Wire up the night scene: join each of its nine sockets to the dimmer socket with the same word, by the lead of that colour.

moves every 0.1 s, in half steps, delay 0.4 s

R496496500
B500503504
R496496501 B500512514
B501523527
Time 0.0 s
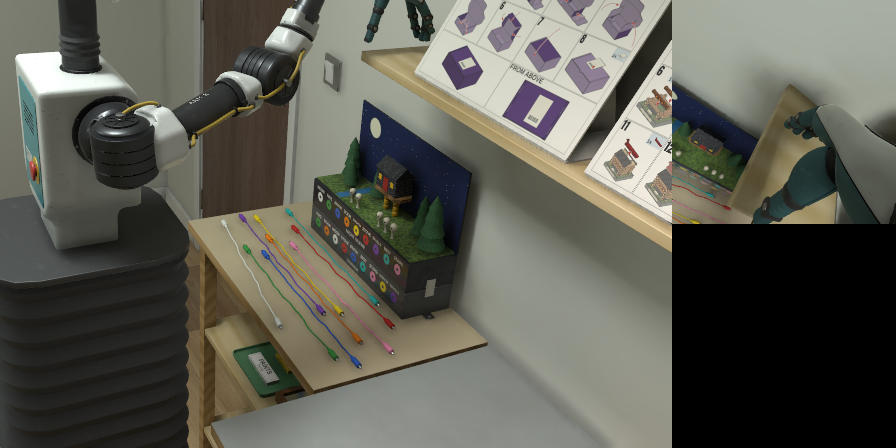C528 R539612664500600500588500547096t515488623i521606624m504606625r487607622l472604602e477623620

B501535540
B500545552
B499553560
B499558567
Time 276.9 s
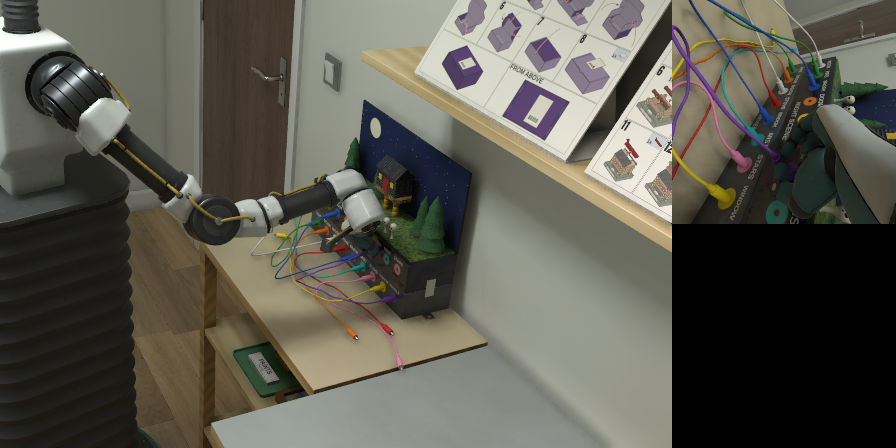C528 R538740667548584526452500588002t517533608i519554608m507545563r490543557l478542551e454694610

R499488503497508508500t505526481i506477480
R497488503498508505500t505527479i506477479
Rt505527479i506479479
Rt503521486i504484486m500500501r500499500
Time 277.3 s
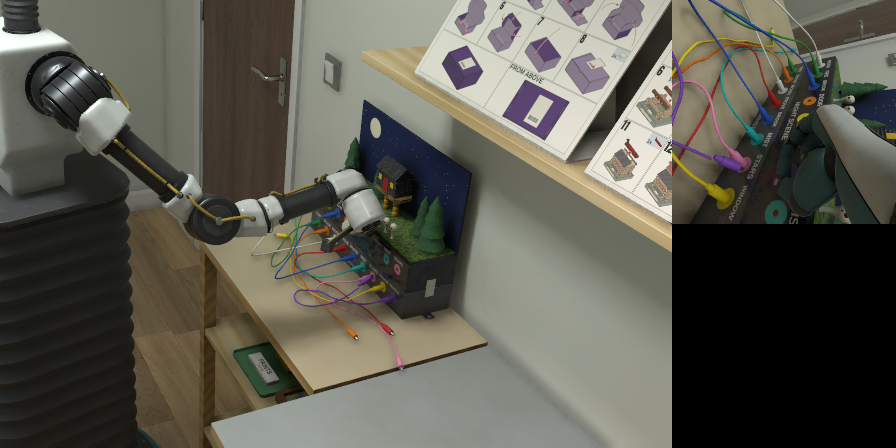C528 R539740667548584526452500588000t518538604i520549605m507545563r490543556l478542551e454694610

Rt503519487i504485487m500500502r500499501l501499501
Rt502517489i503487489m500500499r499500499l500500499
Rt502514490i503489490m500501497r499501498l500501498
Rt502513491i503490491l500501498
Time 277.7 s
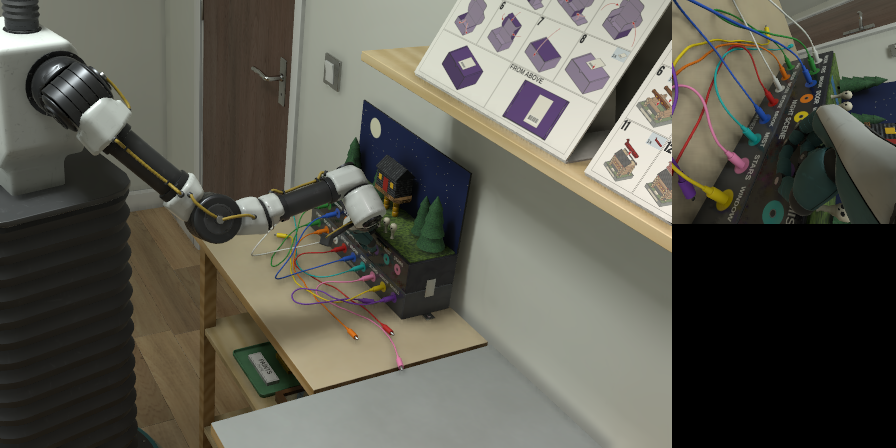C528 R539739668546586523456500590000t517539606i520549607m507545563r490543556l478542551e454693611

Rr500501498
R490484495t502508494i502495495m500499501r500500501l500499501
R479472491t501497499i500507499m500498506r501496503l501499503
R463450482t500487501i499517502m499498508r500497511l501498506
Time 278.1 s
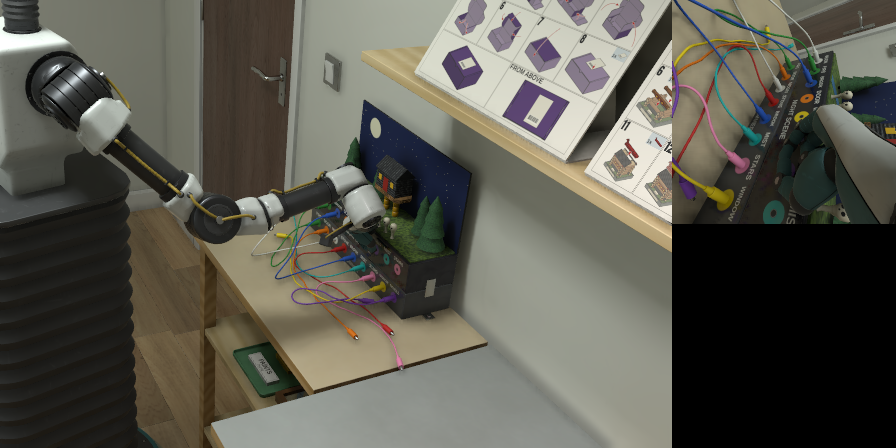C528 R539739668546586523456500590000t517540605i520549607m507546561r490543555l478542550e454693611

R449434475t499485502i498518503m499499511r500498509l501498505
R447430473t499490501i498511502m500499507l500499503
R453442478i499503500m500500505r500500502l500500502
R466458485r500500502l500500502
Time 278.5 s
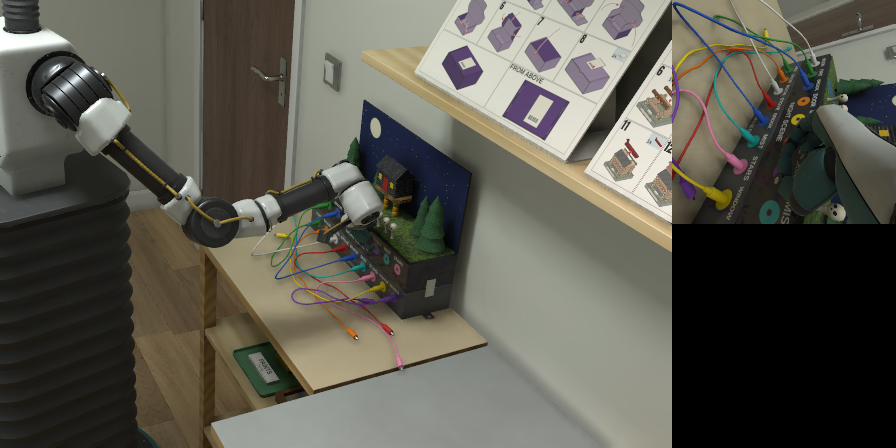C528 R536736666546586523456500590000t518539604i519553605m507544565r490541557l478541552e453694609

R477470492t500501501i500499500r500500501
R488482496l500500502
R493490498i500499500
hold
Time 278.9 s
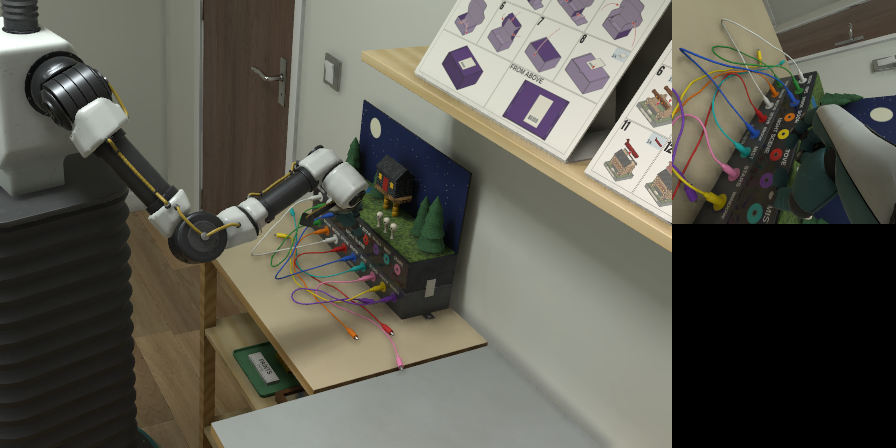C528 R527724662546586523456500590014t517526606i517568608m506543574r490540565l478540557e450696595

Ri500499500l501499501
Rt500501500
R493500498500502500500i500499500
R479508491503506501500
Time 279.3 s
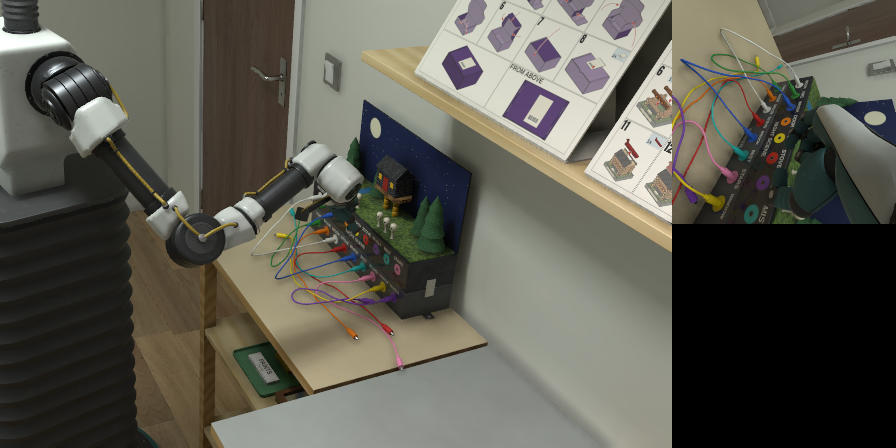C528 R525721661546586523456500590013t517527607i517567608m506543574r490540566l478540559e449695591

R468514484507518502500
R468514483515540505500
R473510485523560508500
R478508487528568511500
R479508491528570511500
R480508493528570511500
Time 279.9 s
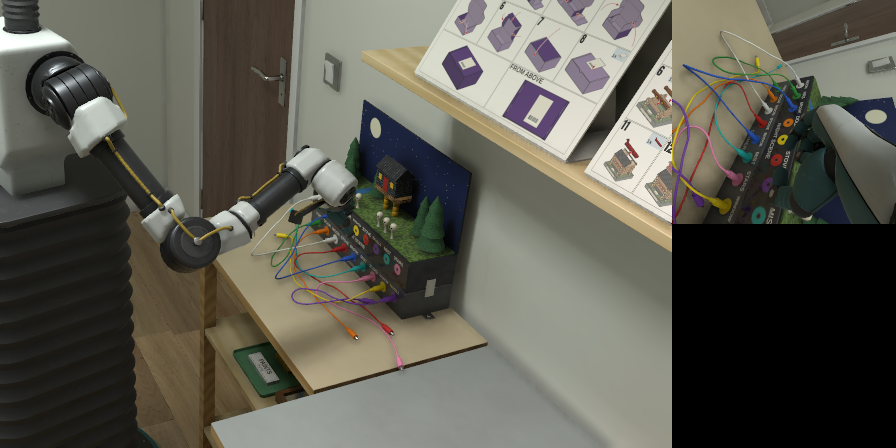C528 R522723659547586522461498592012t517528607i517566608m506543574r490540566l479539560e446696586

R483508494528570511500
R484510493527570509500
R484510493527572509500
R486512491525572510500
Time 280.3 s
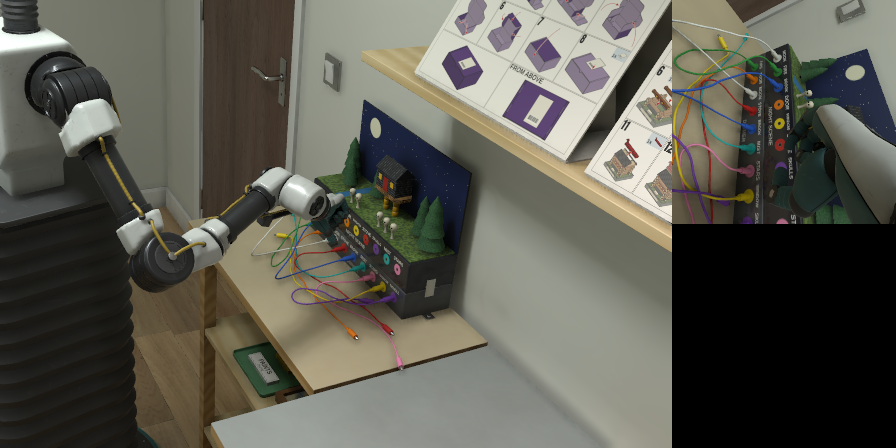C528 R518725656549586515503481598012t517528607i517566608m506543574r490540566l479539560e435700576

R486510492526572511500
R487512494526570511500
R489512494526572511500
R489514494526572511500
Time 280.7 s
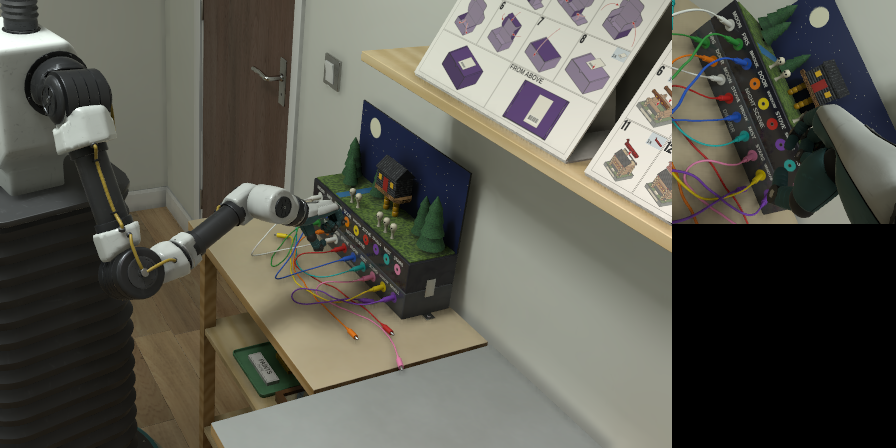C528 R515727654549587508548465581012t517528607i517566608m506543574r490540566l479539560e420710582

R489514494526572511500
R490514495525570510500
R490512495525570510500
R490514495526572511500
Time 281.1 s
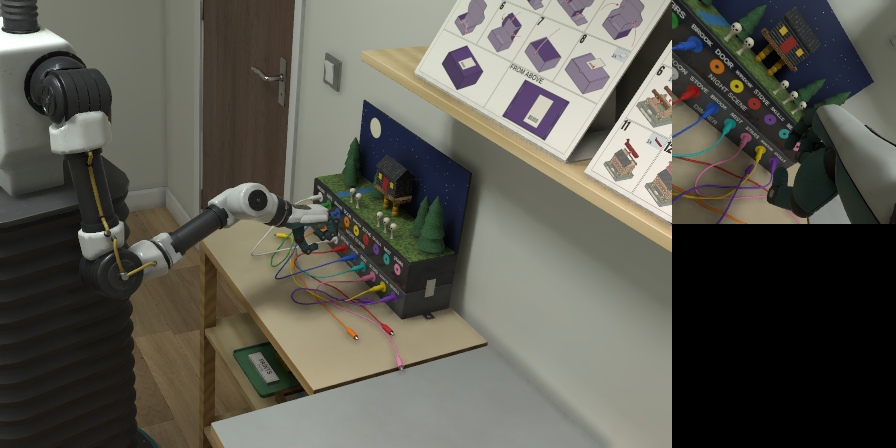C528 R512730652545589502581458542012t517528607i517566608m506543574r490540566l479539560e408717596

R489514494526572511500
R492514495526570511500
R492514495528570511500
R492514495528570511500
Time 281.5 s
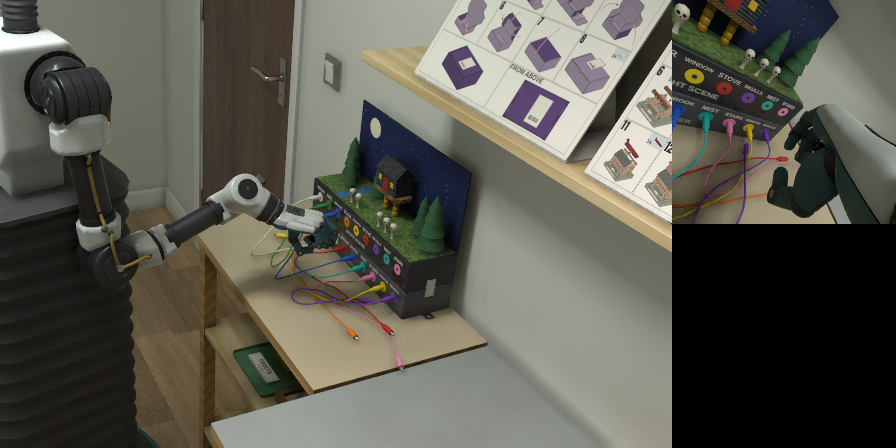C528 R510733650539592499592461492012t517528607i517566608m506543574r490540566l479539560e404719611

R492516495526570511500
R492520497526570511500
R494520496523566510500
R496518495521556509500
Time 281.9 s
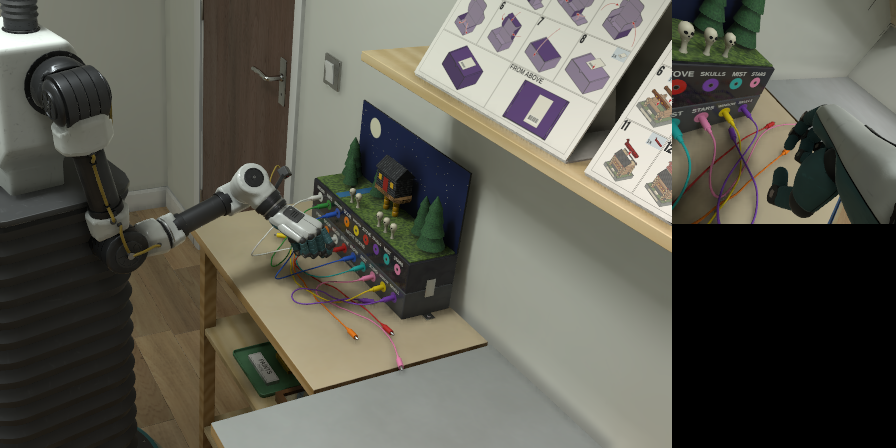C528 R508737649531595500578474443012t517528607i517566608m506543574r490540566l479539560e407718622

R496518495516542507500
R498522494510524503500
R498524494
R498514494
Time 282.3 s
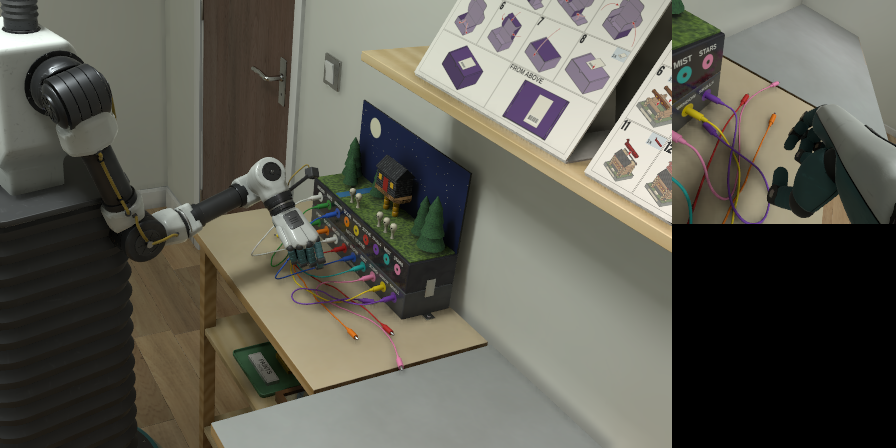C528 R506741648525597504544492411012t517528607i517566608m506543574r490540566l479539560e415715630

hold
R498496501500500500500
hold
hold
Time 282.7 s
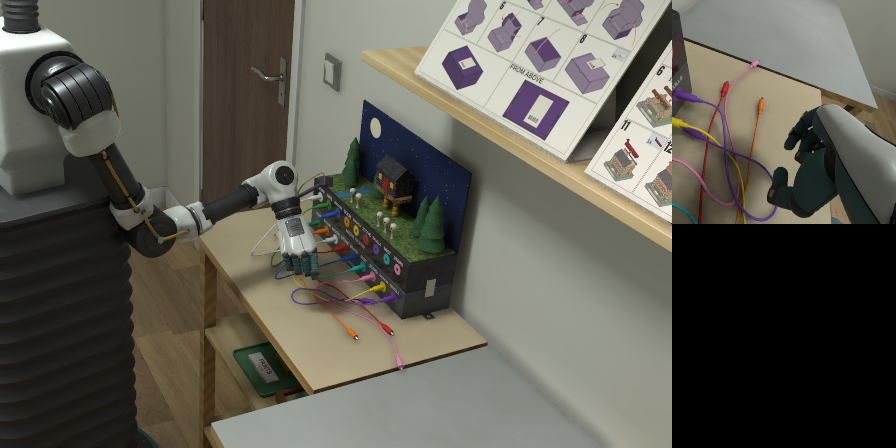C528 R506746647524597506525500403012t517528607i517566608m506543574r490540566l479539560e419713630

Rt501499502i500502504m500500502
Rt501490511i499513513m499503517
Rt501475517i501526516m498517538
Rt499466513i504532510m500548545
Rt498471504i505521503m501551531
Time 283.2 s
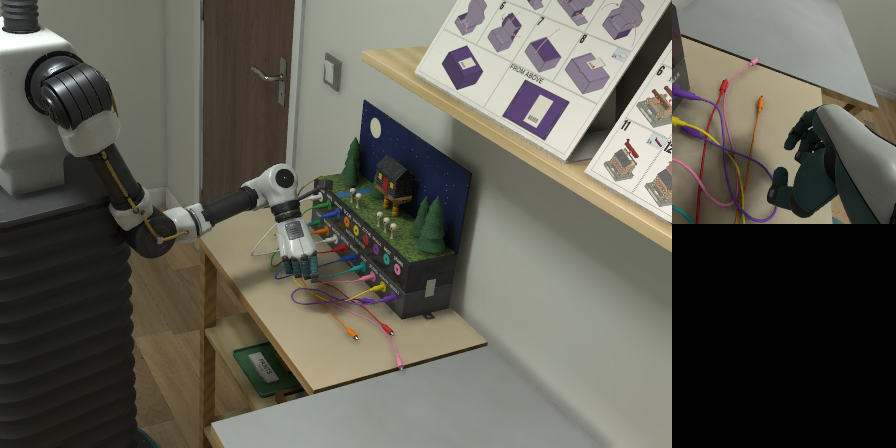C528 R506747647523597506525500403012t517528607i517566608m506543574r490540566l479539560e419713630

Rt497484499i505509500m502541510
Ri503505500m501522501
hold
hold
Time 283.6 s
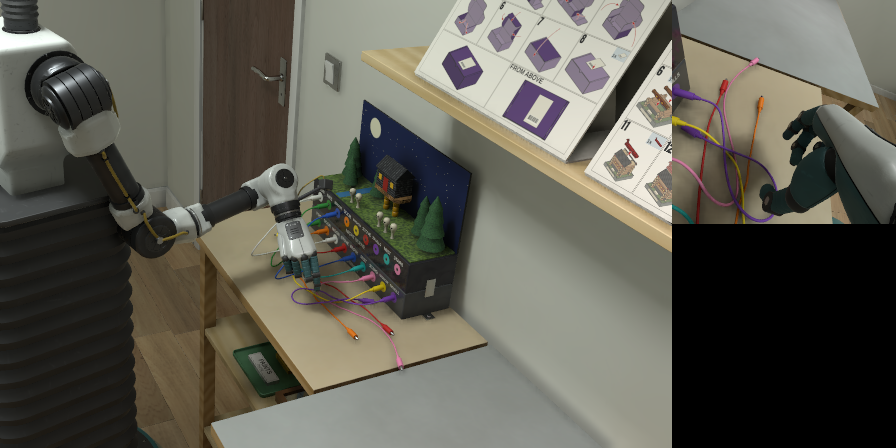C528 R506747647523597506526500403059t518504624i518594625m504562615r490540566l479539560e419713630

R500500500t500512502i501488501m500489500
R504504500i501488501
R511510500499500503500t500514501i500489500m500489500
R513514499500498504500t500510500i500490500m500489500
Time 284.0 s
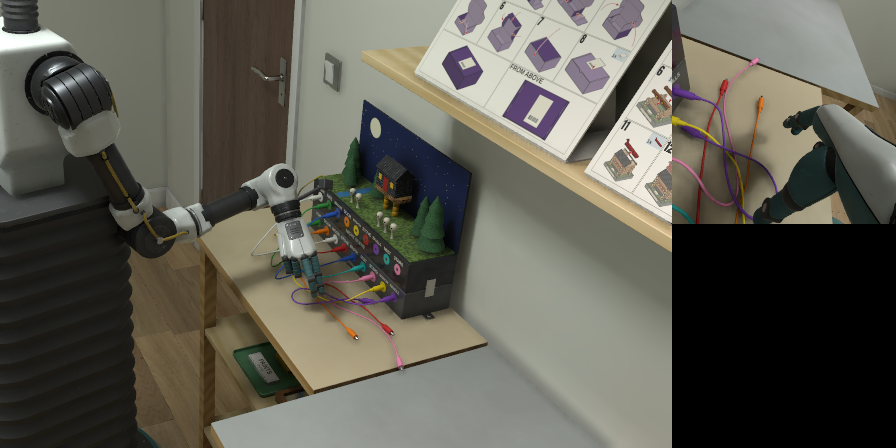C528 R506747647523597506526500403096t515488623i523605624m506605626r490540566l479539560e419713630

R513516499500498504500t500509500i500490500m500489500
R513516501t500510500i500490500m500488500
R515514501499500503500t500509500i500490500m500488500
R515516501498498505500t500508500i500489500m500488500
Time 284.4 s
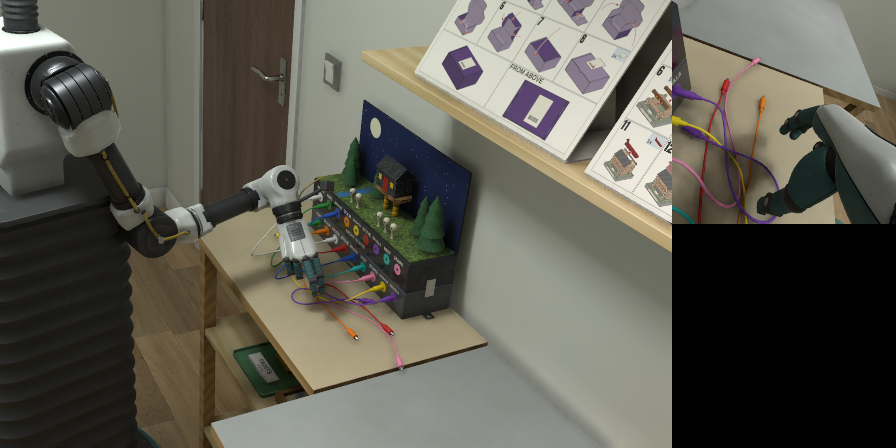C528 R507748647523597506526500403078t515500625i524592626m506594626r490540566l479539560e420713630

R515516499t500508499i500487499m500487499
R515516501499498503500t500509499i500493499m500489499
R511514500499500503500t500511500i500494500m500494500
R509510501t500501500i500499500m501500500
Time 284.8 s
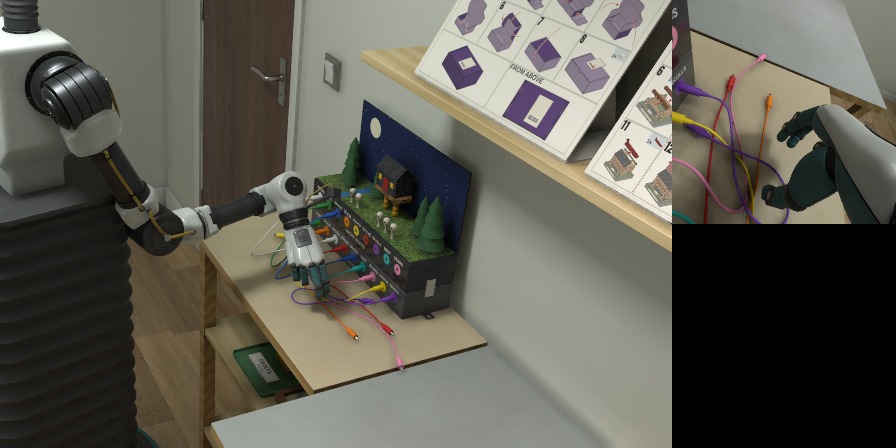C528 R511752647520598506526500404052t515513625i524579626m506579626r490540566l479539560e424712630

R507506502t500504499i499495499m500497499r500500499l500500499
Rt500504500i500498500m500499500r500501500l500501500
R500500500t500507499i500497500m500497500r500500499l500500499
Rt501514497i499495499m500494498r500500497l500500498
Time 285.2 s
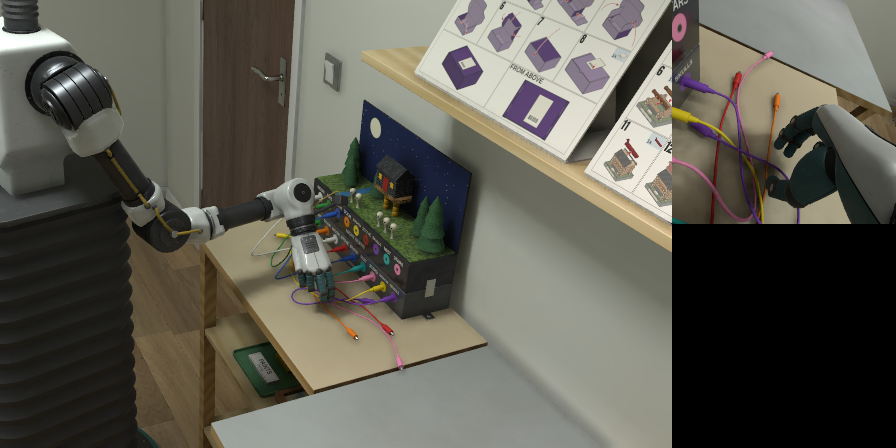C528 R514756647517598505527500404028t515523624i524568625m506566625r490540566l479539560e427710631

Rt500500501i500501500m500499500r500500501l500500501
Rt500503500i500498500m500498500r500501500l501500500
R498500501t499495501i501503501m500502501r500500502l500500501
R498508501i500500501m500502501l500500501
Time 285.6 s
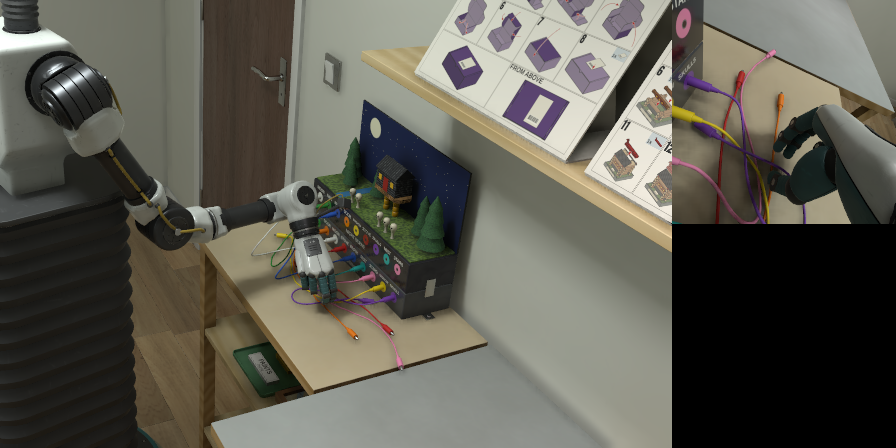C528 R515757647517598505527500404021t515528624i524564625m506564625r490540566l479539559e428709632

R500514500
R501518502t500499501
R501514502
R501510502
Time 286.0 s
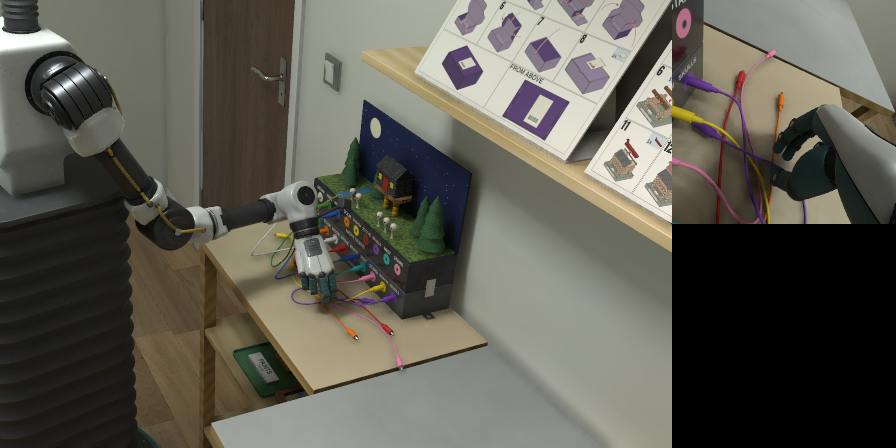C528 R515757647517598505527500404014t515533624i523562625m506561625r490540565l479539559e428709632

hold
R498500501
hold
Rt501506500i500493500m500495500
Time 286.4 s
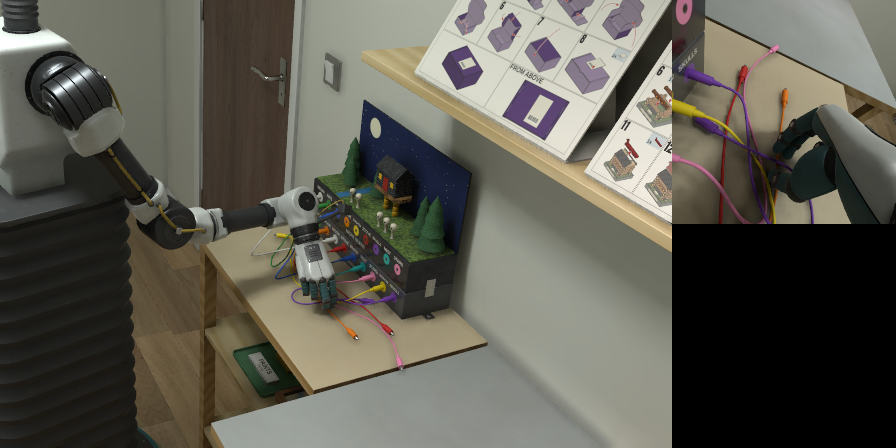C528 R516761647517598505527500404018t515530625i523563626m506563625r490540566l479539560e429709632

hold
Rt500506500i500493500m500495500
Rt500506500i500493500m500495500
Rt500505500i500493499m500495500
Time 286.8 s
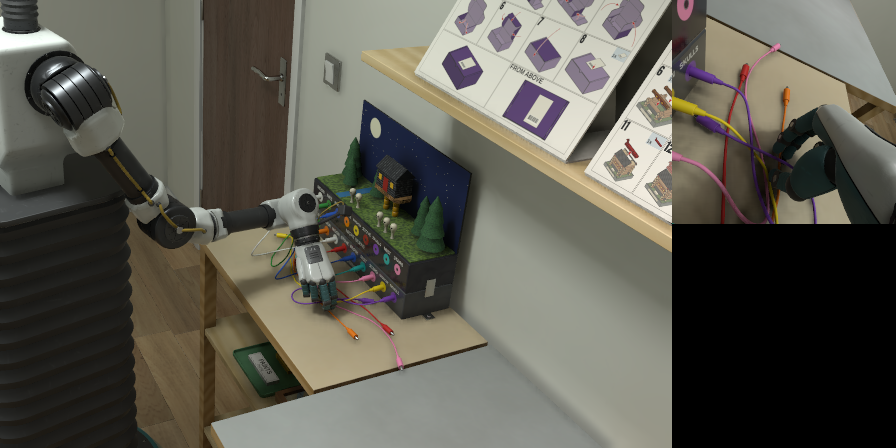C528 R516762647517598505527500404018t514530625i523563626m506563625r490540566l479539560e429709633

Rt500506500i500492498m500495500
R491494499501498502500t500507499m500495500
R481490496t500507499m500494500
R469478491500496500500t500503499m500493499
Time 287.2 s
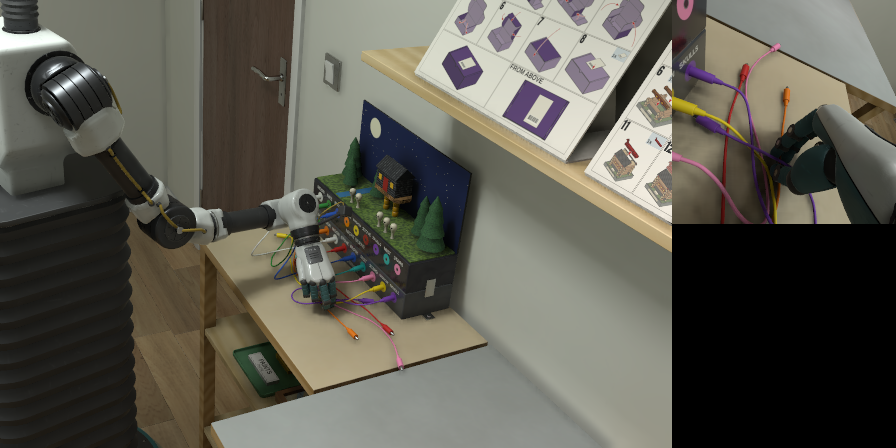C528 R516762647517598505527500404004t515537625i524555627m507557625r490540566l479539560e429709633

R458464486500496500500t500507498m499496498
R452454480498494501500t501517494i497492497m499493496r500500498l500500498
R457446478498492501500t502525490i496489495m498490493r500500497l501500497
R468444472498492501500t503526489i496488495m498489493r500500497
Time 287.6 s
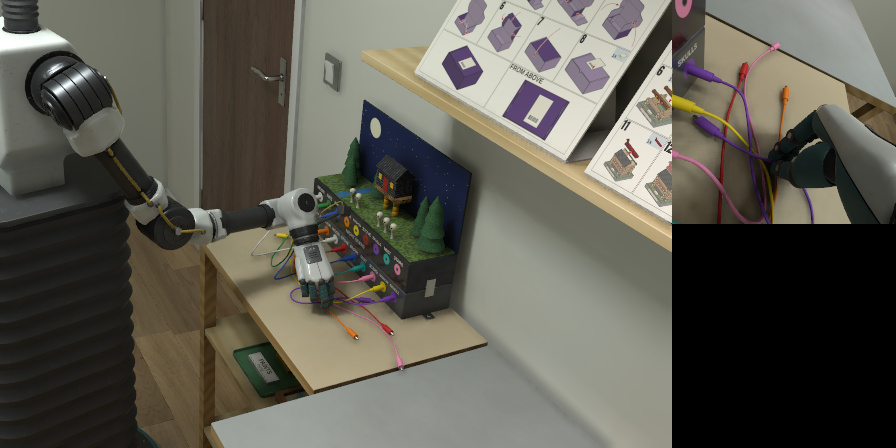C528 R514762647516599505528501404000t515540626i525550626m507553626r490540566l479539560e428710632

R477446462501492502500r500500497l501501497
R483462451499492503500i496491496r500500497
R490482440499490503500t505522491r500500497l500500498
R493504436498490501500r500500497l500500498
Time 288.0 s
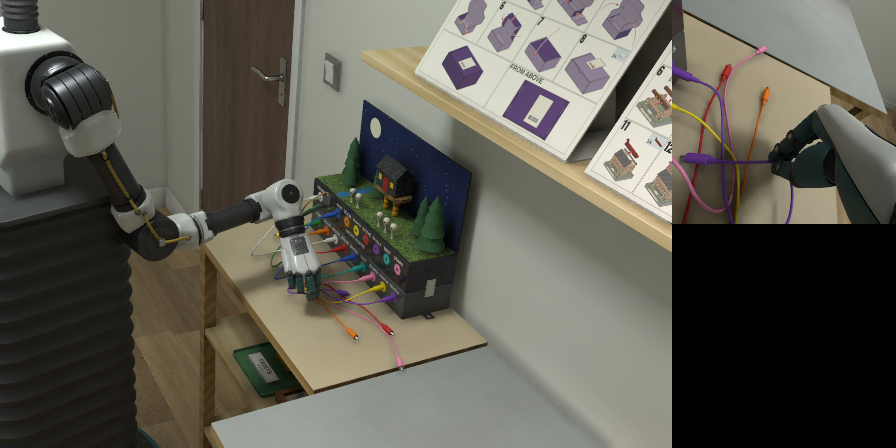C528 R506754643515599505532500405000t514541625i524548625m506551626r490540564l479539558e420714627

R490520440498492501500l500500498
R481534451498492501500r500501497l500501498
R471544464501492502500m503490495l500501498
R465546477501492502500
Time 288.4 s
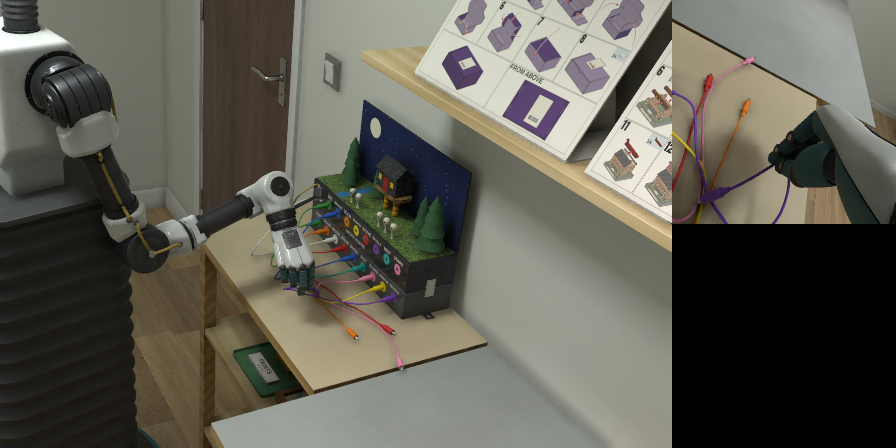C528 R503747634514599506538500407000t512545624i524548625m503550625r490540561l479540555e418716617

R469540486r499501499l500501499
R476532492498496501500l500501499
R483522494r500501499
R490510497r500502499
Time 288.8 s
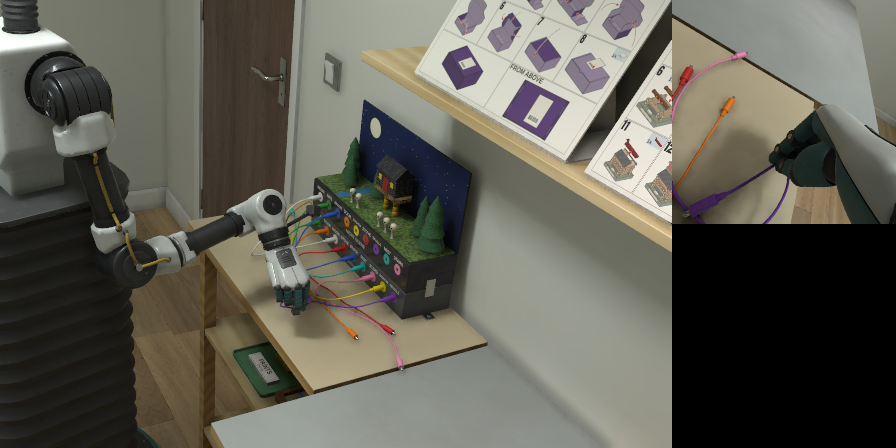C528 R499753624513599506543500410000t512545624i523548625m504551625r490541558l479541552e413717604

R494504500
hold
hold
hold
